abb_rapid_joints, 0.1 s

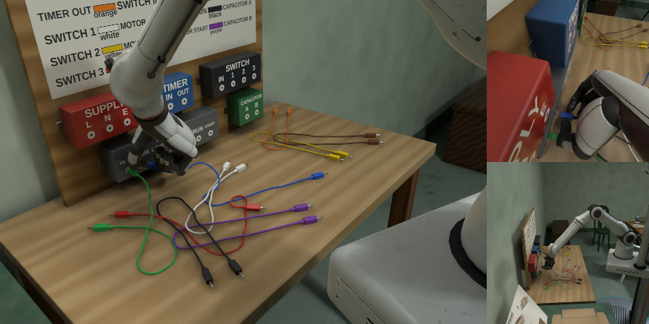R joints -29 47 90 143 -42 -16, 723 269 49, 35 38 -86, 27 -92 -30, 8, tips 24 46 155, 25 88 157, 9 61 100, -14 57 92, -30 55 83. Torso joints 576. Base. Camera -104 423 497, 79 -37 -48, -44 -90 -4
MoveAbsJ [-29.3,47.0,90.1,143.3,-41.7,-16.3], vmax, fine, tool0;
g_MoveTo 7.7;
Set_thumb [24.5,45.6,154.8];
Set_index [24.9,88.4,156.6];
Set_middle [9.3,60.8,100.5];
Set_ring [-14.1,57.4,91.8];
Set_little [-30.1,55.4,83.2];
Set_torso [576.2];
Set_base [0.0,0.0,0.0];

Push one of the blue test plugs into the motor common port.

MoveAbsJ [-29.1,46.7,91.0,142.3,-40.4,-17.3], vmax, fine, tool0;
g_MoveTo 7.6;
Set_thumb [25.1,45.5,154.5];
Set_index [24.9,88.9,156.6];
Set_middle [9.3,60.0,103.7];
Set_ring [-14.1,57.8,93.6];
Set_little [-30.0,55.1,83.9];
Set_base [0.0,-0.2,0.0];
